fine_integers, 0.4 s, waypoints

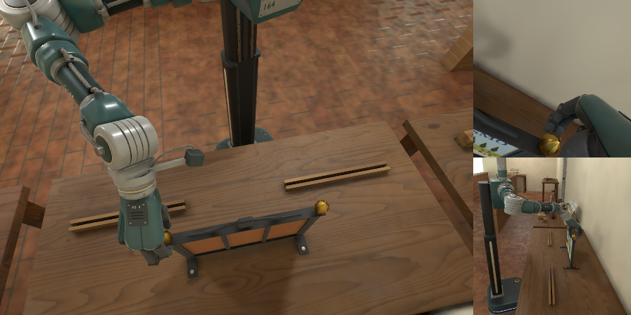R 473 -488 277, -1 -1 -100, 90 -44 -1, 32, tips 15 23 125, 24 70 126, 7 70 125, -10 40 66, -22 39 59. Base. Camera 639 -394 775, -45 21 -87, 47 88 -3
47306,-48818,27718,26615,16677,-238,3165,1518,2349,12453,2362,6983,12556,651,7046,12502,-997,4043,6594,-2181,3897,5918,0,0,0

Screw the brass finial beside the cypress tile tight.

47256,-48952,27644,19977,24343,-156,3190,1499,2299,12452,2362,6988,12554,649,6971,12544,-988,4059,6513,-2146,3983,5846,35,17,3
